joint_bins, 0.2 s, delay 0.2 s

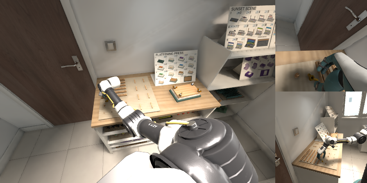R joints 38 2 60 13 -63 -19, 641 -221 59, 0 0 -100, 96 27 0, 26, tips 15 27 124, 24 67 125, 7 68 125, -10 40 66, -22 39 59. Torso joints 424. Base. Head -40 46. Camera 56 -55 707, 53 -44 -72, -64 -77 0

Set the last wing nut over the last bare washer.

128 128 127 128 129 128 68 128 128 128 128 128 128 128 128 128 128 128 128 128 128 128 128 128 128 128 128 128
